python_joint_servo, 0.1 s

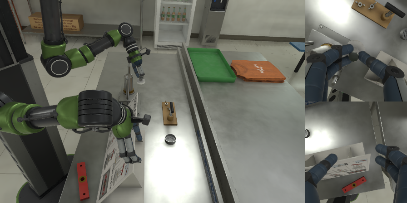R joints -22 21 92 43 -97 87, 578 71 342, 30 18 -94, 50 -87 0, 67, tips 0 -43 145, 12 41 147, -12 42 147. L joints 73 -16 124 44 -100 83, 252 494 266, 13 22 -97, 87 -49 1, 8, tips 0 11 145, 12 -13 146, -12 -14 146. Torso joints 791. Base. Camera 833 -235 853, -43 64 -63, 80 59 5
right.servo_j([-0.387, 0.375, 1.611, 0.751, -1.693, 1.511])
right.gripper.move(0.067)
right.move_thumb(0.000, -0.043, 0.145)
right.move_index(0.012, 0.041, 0.147)
right.move_middle(-0.012, 0.042, 0.147)
left.servo_j([1.276, -0.281, 2.166, 0.760, -1.744, 1.457])
left.gripper.move(0.008)
left.move_thumb(0.000, 0.011, 0.145)
left.move_index(0.012, -0.013, 0.146)
left.move_middle(-0.012, -0.014, 0.146)
torso.move(0.791)
base.move(0.000, 0.000, 0.000)

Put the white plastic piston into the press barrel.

right.gripper.move(0.068)
right.move_index(0.012, 0.042, 0.147)
left.servo_j([1.492, -0.308, 2.221, 0.752, -1.789, 1.450])
left.gripper.move(0.000)
left.move_thumb(0.000, 0.003, 0.141)
left.move_index(0.012, -0.006, 0.143)
left.move_middle(-0.012, -0.006, 0.144)
